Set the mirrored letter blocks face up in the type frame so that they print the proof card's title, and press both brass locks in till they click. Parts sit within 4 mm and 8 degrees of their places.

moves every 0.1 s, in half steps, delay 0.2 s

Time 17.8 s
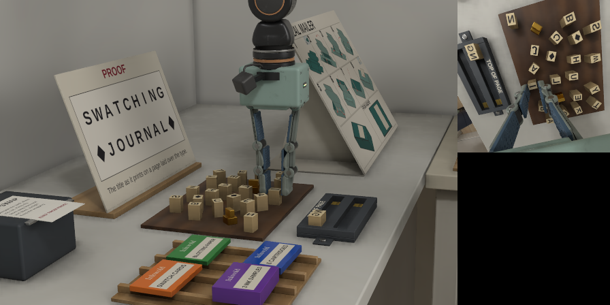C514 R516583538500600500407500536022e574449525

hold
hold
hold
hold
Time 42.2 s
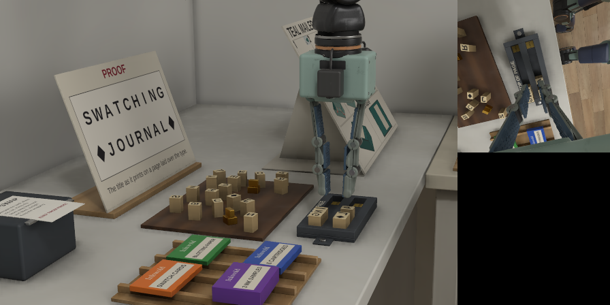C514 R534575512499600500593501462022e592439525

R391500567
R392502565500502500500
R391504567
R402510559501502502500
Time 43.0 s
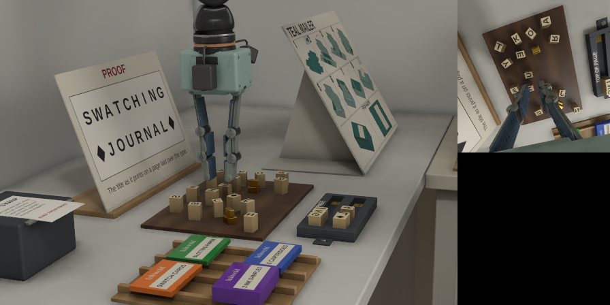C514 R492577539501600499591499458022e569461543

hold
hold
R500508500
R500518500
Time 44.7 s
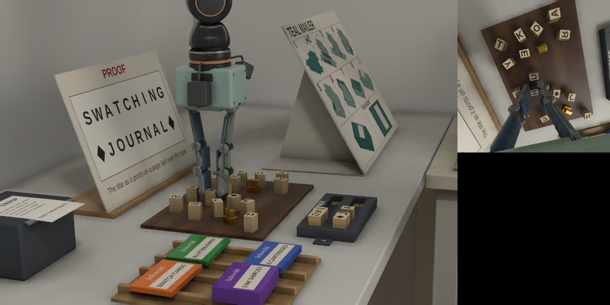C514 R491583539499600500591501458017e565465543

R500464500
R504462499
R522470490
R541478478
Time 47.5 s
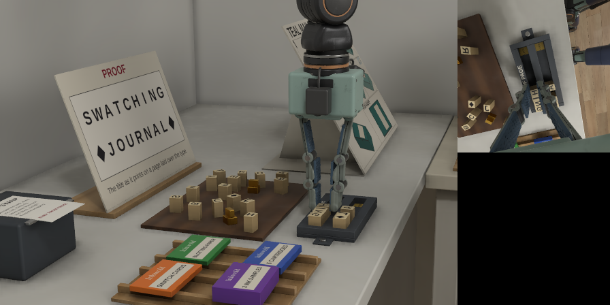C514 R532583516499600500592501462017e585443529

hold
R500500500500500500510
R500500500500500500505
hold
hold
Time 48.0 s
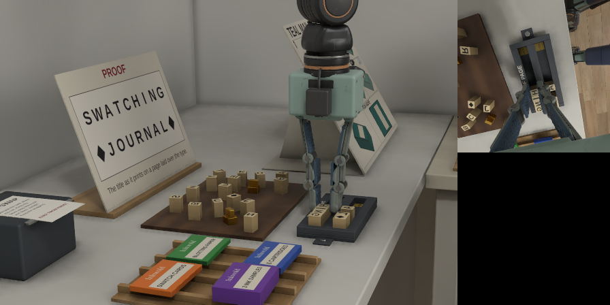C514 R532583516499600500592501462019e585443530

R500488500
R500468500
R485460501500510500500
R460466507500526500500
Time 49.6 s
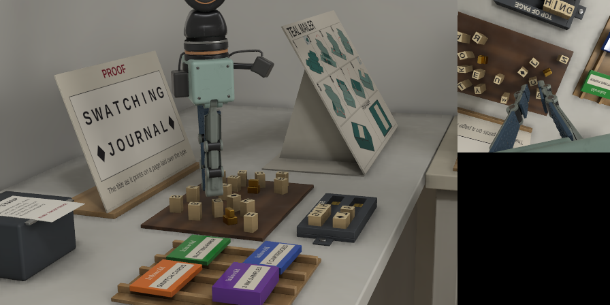C514 R491578524500600500519500402022e564459528

R499518498
R499524498
R502524499
R500514500
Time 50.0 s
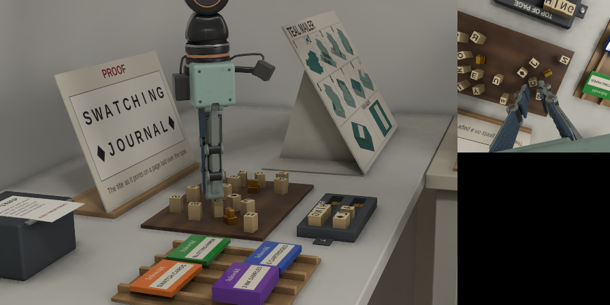C514 R491579523500600500519500402022e563459528

R500506500501500502489
hold
R500500500
hold
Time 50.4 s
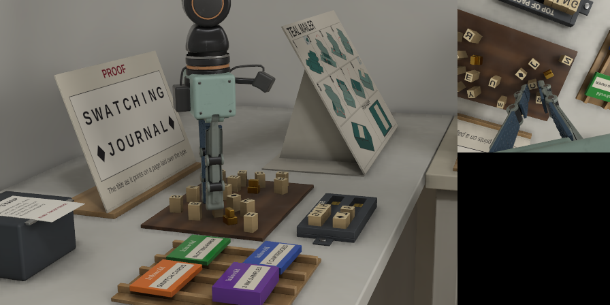C514 R491583523499600500519500402022e562461528

hold
hold
R500498500
R500488500
R500474500
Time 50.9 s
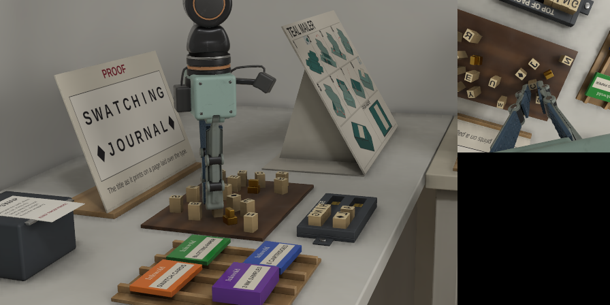C514 R491583523499600500519500402017e562461528

R500466500
R502464499499502498500
R515470499499520498500
R529482497500542500500
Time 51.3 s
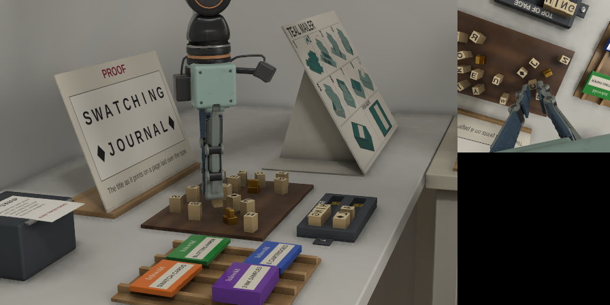C514 R491578523499600500519500402017e564458528

R545488496500566500500
R556492496502584499500
R562496495501592497500
R566498494499594498500
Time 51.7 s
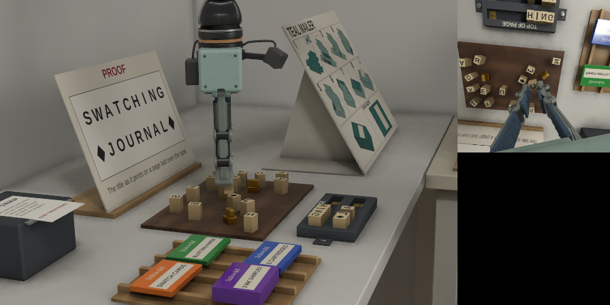C514 R497573523499600500489500401017e569452524

R564500495500592500500
R564500495500594500500
R562500495499594498500
R564500495499594498500
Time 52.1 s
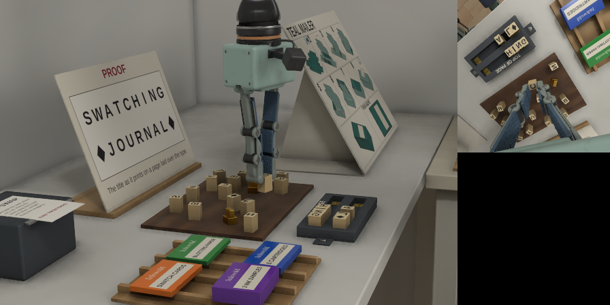C514 R511573521500600500427500432017e578445517

R564504495499594498500
R560506494500590500500
R550510496500574500500
R537512497499552498500
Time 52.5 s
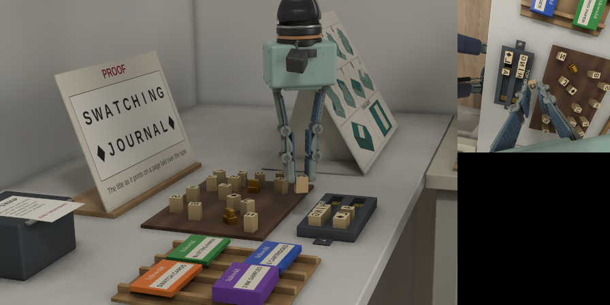C514 R525573520500600500400500497017e586440511

R518510497499528498500
R506504500
hold
hold
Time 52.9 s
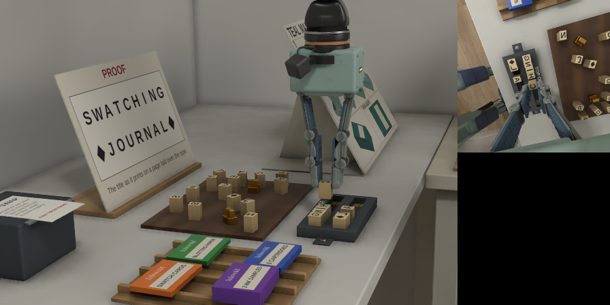C514 R533575519500600499407500538017e589438509

R498506501
R498514501
R500520500
R501522497
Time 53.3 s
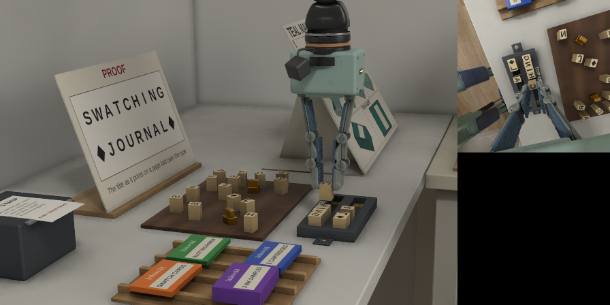C514 R533576519500600499407500538017e589438509

R499520498
R499518498
R499514498
R499512498
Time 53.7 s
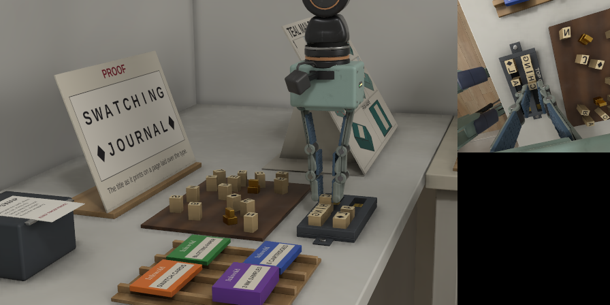C514 R533581519500600499407500538017e585440509

hold
hold
hold
R500500500500500500510
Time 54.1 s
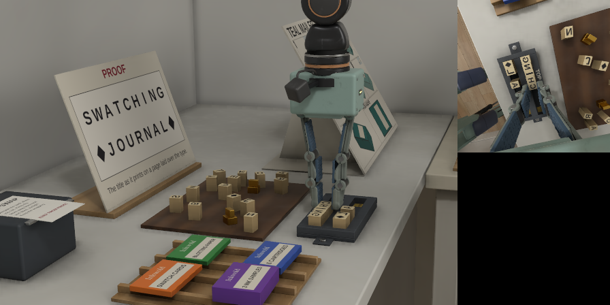C514 R533583519500600499407500538017e583441509

R500500500500500500505
hold
hold
hold
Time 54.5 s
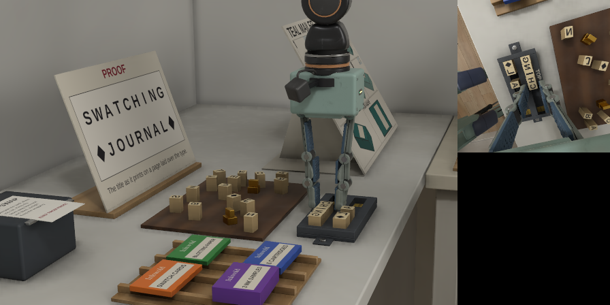C514 R533583519500600499407500538025e583441509

hold
R500490500
R500470500
R490460508500496500500
R475470524500490500500
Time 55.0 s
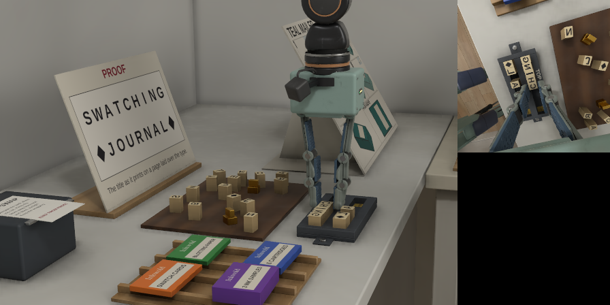C514 R533582519500600499407500538022e584441509

R458482548500480500500
R442490567500470500500
R432494580502464499500
R429500583502462499500e455532549
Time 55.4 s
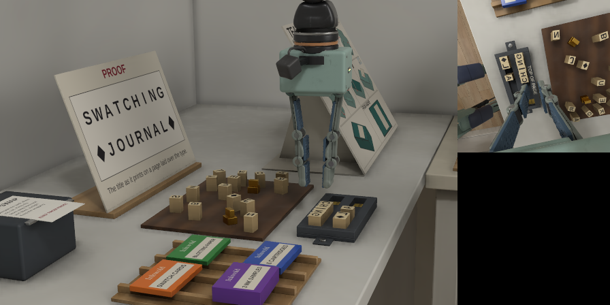C514 R528575524500600499405500530022e586440511

R426500582501462502500
R429500583501464502500
R430502580501464502500
R428506581501464502500
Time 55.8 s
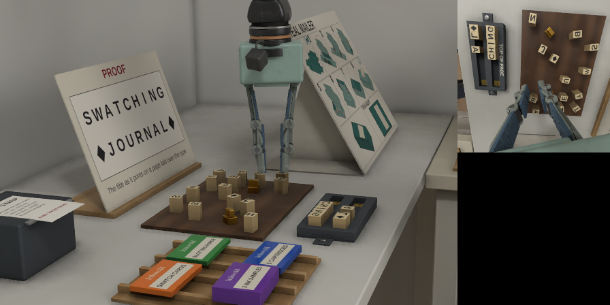C514 R513575543500600500400500502022e576447522

R436510574501468502500
R450516555501474502500
R470514533501484502500
R488506513501494502500
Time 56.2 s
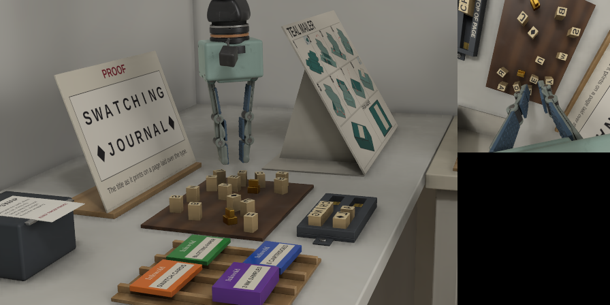C514 R498576560501600500403500476022e566458533

hold
hold
hold
R499510498
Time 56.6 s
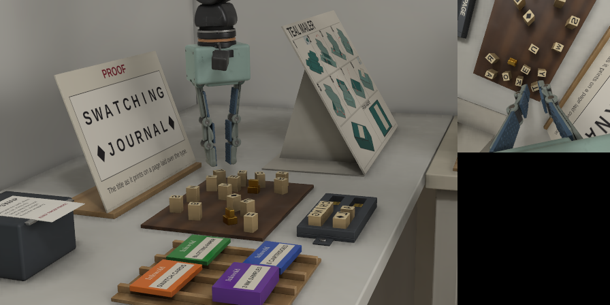C514 R494578565500600500405500468022e564462536

R497518499
R498524501
R500522500
R502516499
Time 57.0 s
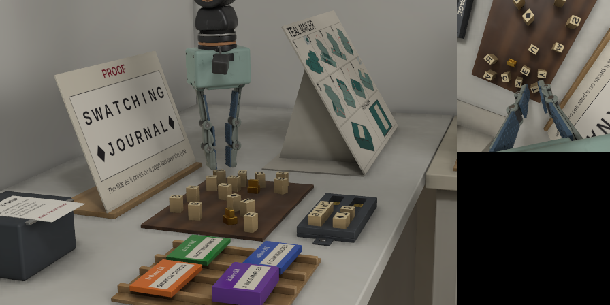C514 R494580564500600500405500468022e563463536

R500508500500500500489
hold
hold
hold
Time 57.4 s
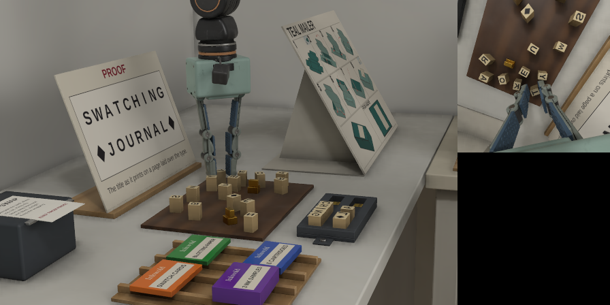C514 R494583564500600500405500468022e562464536

hold
hold
R500498500500498500500
R500486500500488500500
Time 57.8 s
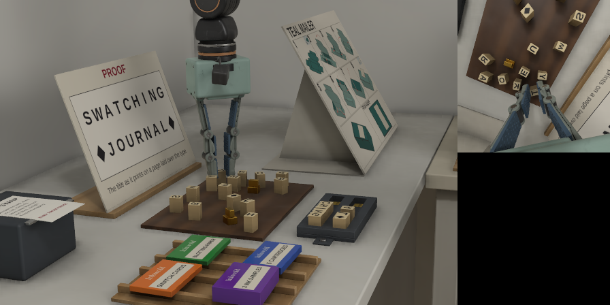C514 R494583564500600500405500468017e562464536

R500474500500480500500
R500466500500486500500
R502464499500492500500
R511470489500480500500
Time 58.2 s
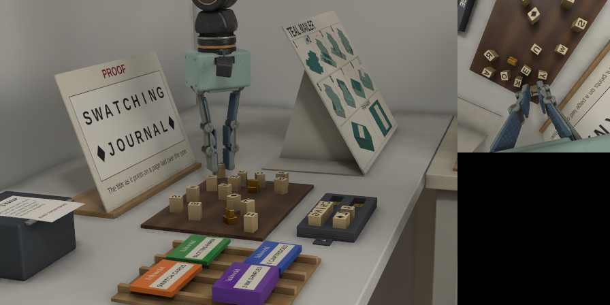C514 R494579564500600500409500460017e563463536

R525482476499462498500
R539488462499440498500
R550490451499422498500
R553494448500416500500
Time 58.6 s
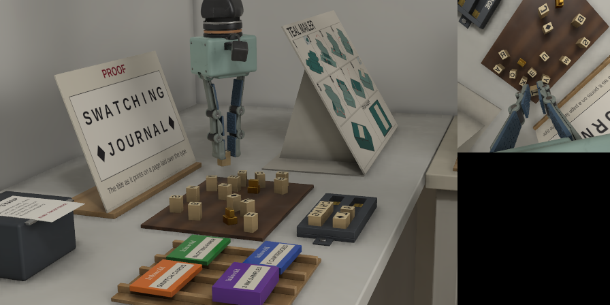C514 R497574561500600500420500441017e567458535

R553498448500414500500
R553500448499416498500
R554500445499414498500
R553500448499414498500
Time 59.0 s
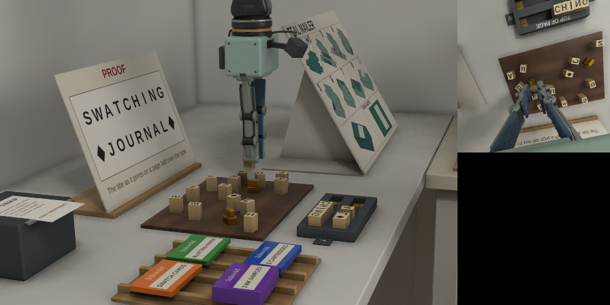C514 R509573549499600501472500404017e577450534

R553500448499414498500
R555502447499412498500
R555502447499412498500
R553504448499414498500e534484500
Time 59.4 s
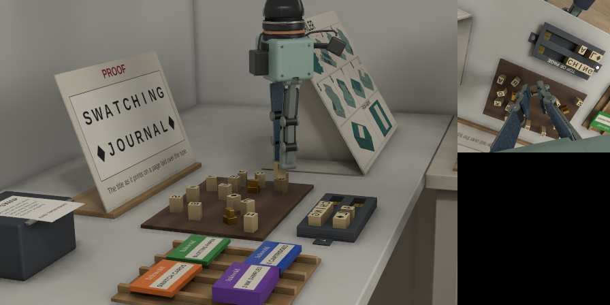C514 R520573537499600501537501407017e585444532

R551508448499416498500
R542510458497432499500
R531512469497452499500
R515508484500474500500
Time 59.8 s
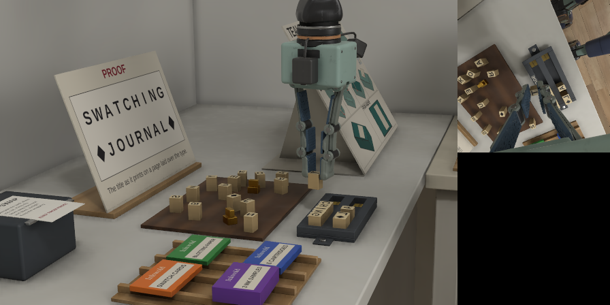C514 R532574525499600501585501447017e592440531

R505502496500492500500
R500500500
hold
hold
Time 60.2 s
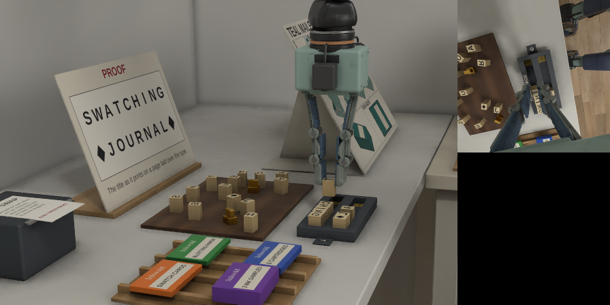C514 R535575522499600500593501463017e594440530

hold
R500506500
R501514502
R501520502
R500522500
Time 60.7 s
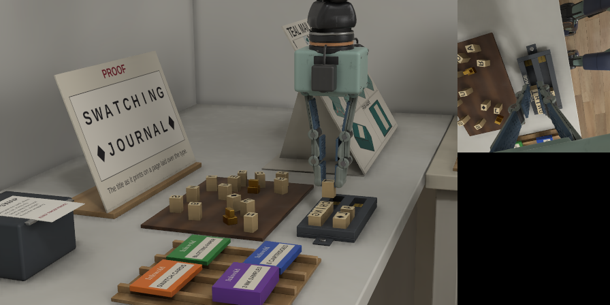C514 R535576523499600500593501462017e593440531

R499520498
R499518498
R500514500
R499512498
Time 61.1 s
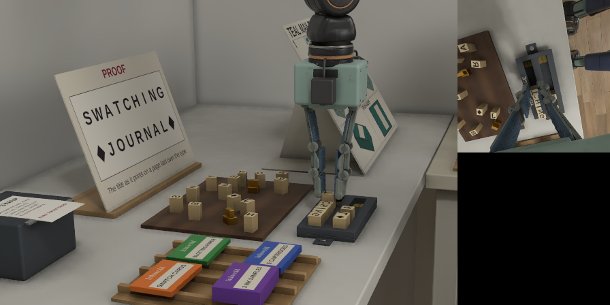C514 R535581522499600500593501462017e590442532

hold
hold
R500500500
hold
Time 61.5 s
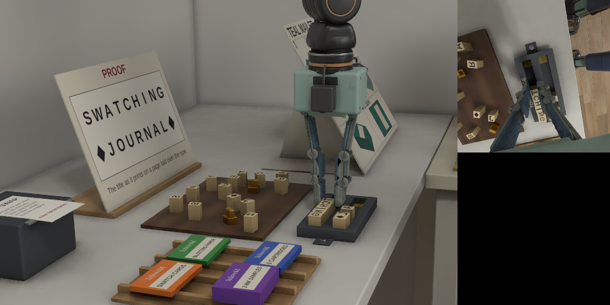C514 R534583522499600500593501462017e588443533

R500500500500500500510
R500500500500500500505
hold
hold
R500496500
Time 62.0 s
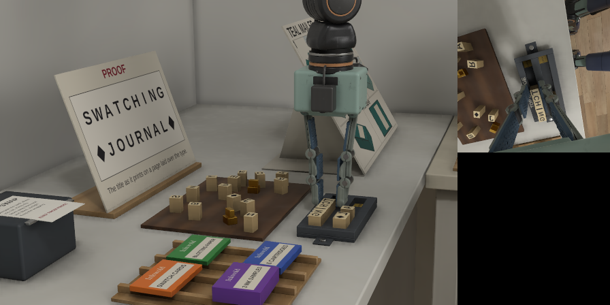C514 R534583522499600500593501462023e588443532

R502480499
R500462504
R490462525
R479472553500502500500
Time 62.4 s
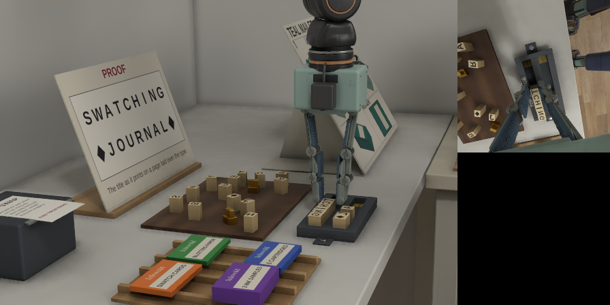C514 R534581522499600500593501462022e589442532

R467484583500504500500
R460496607500504500500
R456502615500504500500
R456504615500504500500
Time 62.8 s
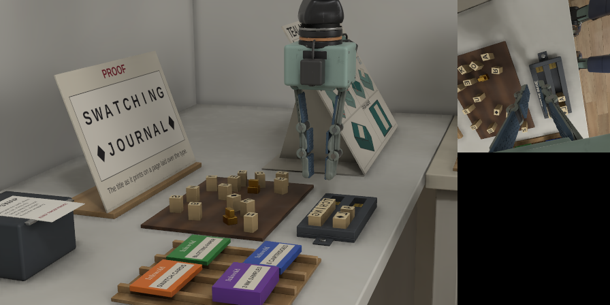C514 R530574533499600500592501461022e593442535

R465512595
R476520565
R487516533503502501500
R495506510
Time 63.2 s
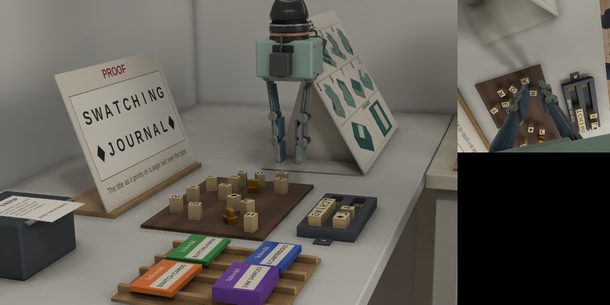C514 R522576557499600499591500459022e589449548

hold
hold
R500508500
R500516500
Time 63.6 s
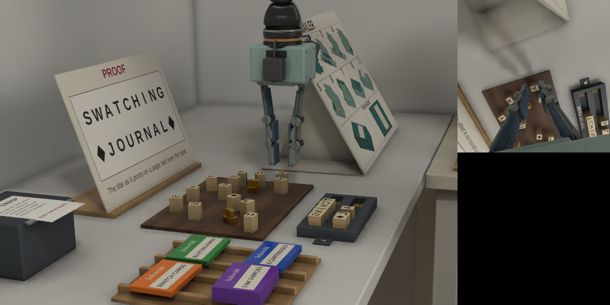C514 R520578562499600500591501458022e588451550

R500524500
R500524500
R499516498
R499506498500500500489
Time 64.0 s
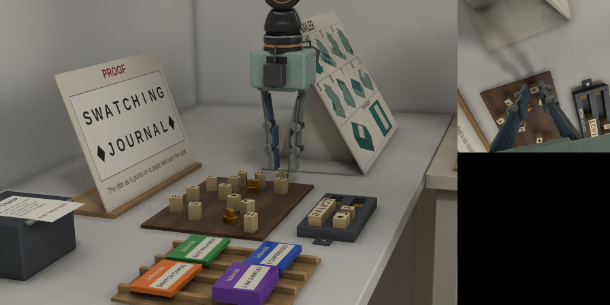C514 R520581562499600500591501458022e586453551

hold
hold
hold
hold
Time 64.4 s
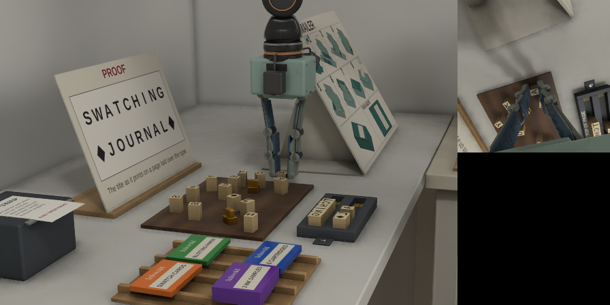C514 R520583561499600500591501458018e585454551

hold
R500498500
R500488500
R500476500
R500466500
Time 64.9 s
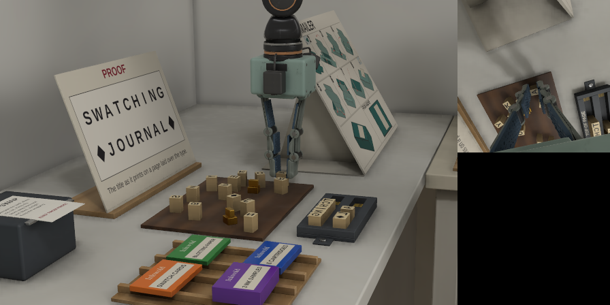C514 R520583561499600500591501458017e585453551

R501462497
R511468479
R523476453500498500500
R533488423500496500500
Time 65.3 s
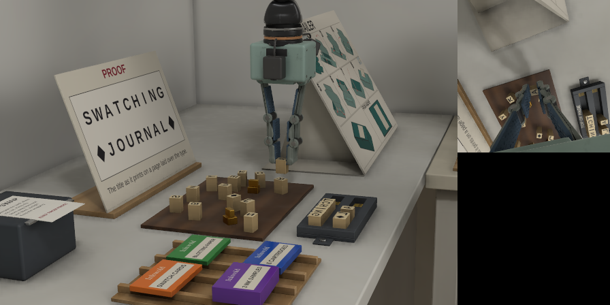C514 R520576561499600500591501458017e589450549

R544496402499496498500
R547500394499496498500
R548502396
R539510417497498499500
